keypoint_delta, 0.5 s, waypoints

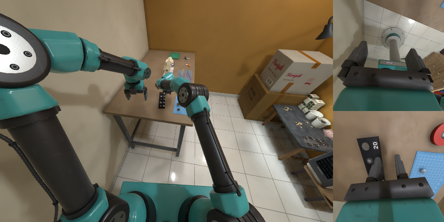R 12 641 802, -3 94 34, 100 0 7, 31. L -175 443 511, 0 100 0, 100 0 -5, 94. Camera 699, 0 74 67, 100 0 0

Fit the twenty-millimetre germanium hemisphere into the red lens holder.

R445509506494482538493481542
